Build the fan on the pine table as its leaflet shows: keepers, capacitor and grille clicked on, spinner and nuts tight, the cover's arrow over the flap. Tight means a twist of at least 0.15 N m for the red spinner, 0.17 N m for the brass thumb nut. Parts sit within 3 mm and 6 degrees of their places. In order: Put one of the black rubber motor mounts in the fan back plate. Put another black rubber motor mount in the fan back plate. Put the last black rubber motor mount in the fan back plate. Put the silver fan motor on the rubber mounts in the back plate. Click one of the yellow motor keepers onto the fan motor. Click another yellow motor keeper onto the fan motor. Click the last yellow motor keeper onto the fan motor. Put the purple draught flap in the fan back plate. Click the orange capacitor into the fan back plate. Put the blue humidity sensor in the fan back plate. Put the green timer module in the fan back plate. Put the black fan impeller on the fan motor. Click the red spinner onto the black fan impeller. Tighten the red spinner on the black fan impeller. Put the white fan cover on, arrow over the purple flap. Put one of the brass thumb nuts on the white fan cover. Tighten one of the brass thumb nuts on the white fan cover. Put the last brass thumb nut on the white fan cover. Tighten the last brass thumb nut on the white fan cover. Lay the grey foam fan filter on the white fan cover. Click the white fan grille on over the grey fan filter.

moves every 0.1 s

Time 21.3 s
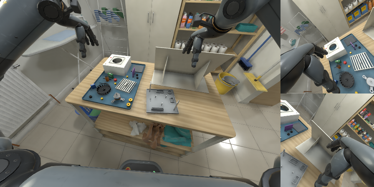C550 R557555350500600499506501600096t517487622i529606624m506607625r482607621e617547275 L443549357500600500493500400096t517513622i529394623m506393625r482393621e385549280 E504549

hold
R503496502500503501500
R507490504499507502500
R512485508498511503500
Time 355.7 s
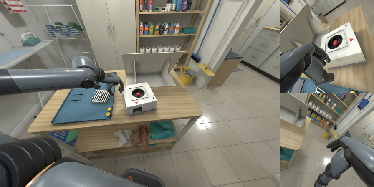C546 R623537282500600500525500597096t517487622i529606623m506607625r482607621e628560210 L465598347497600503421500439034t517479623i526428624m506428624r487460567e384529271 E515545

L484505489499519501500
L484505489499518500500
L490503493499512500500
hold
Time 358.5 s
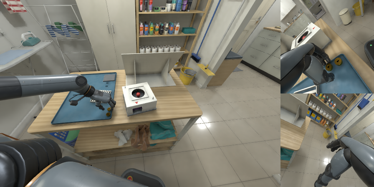C546 R623537282500600500525500597096t517487622i529606623m506607625r482607621e628560210 L449621335500600500401500488034t517479623i526428624m506428624r487460567e383532269 E515545

L493501499
L493502499
L493502500
L492503499
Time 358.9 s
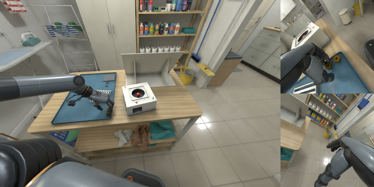C546 R623537282500600500525500597096t517487622i529606623m506607625r482607621e628560210 L446622334500600500401500488035t517479623i526428625m506427624r487460567e382532267 E515545

L491503499
L493503499
Lm500502501
hold
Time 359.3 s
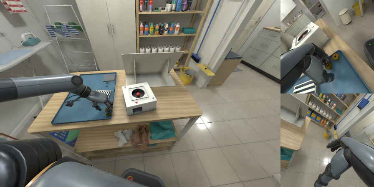C546 R623537282500600500525500597096t517487622i529606623m506607625r482607621e628560210 L444622334500600500401500488035t517479623i526428625m506426624r487460567e382533266 E515545

R499500501
hold
hold
L499502499
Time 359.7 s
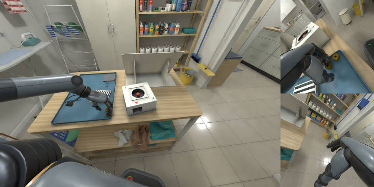C546 R623537283500600500525500597096t517487622i529606623m506607625r482607621e628560210 L444622334500600500401500488035t517479623i526428625m506427625r487460567e382533266 E515545

L499501500m500503500
L497501500
R500499500 L496501500
L496500499
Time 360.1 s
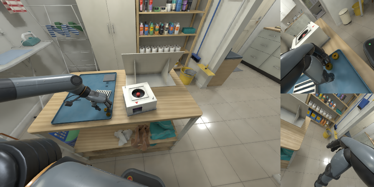C546 R623536282500600500525500597096t517487622i529606623m506607625r482607621e628560210 L443622334500600500401500488034t517479623i526428625m506429625r487460567e382533265 E515545

L496500499
Lm500499500
L501501500
L502501501
